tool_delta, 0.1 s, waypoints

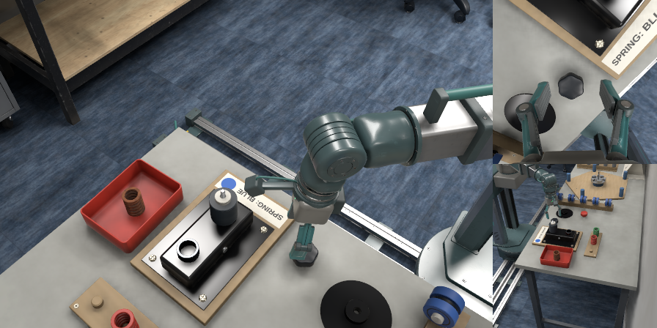R 86 704 410, -14 99 -1, 2 1 100, 68. Camera 782, 0 78 62, 100 0 0

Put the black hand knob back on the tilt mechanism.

R481491509499484499500
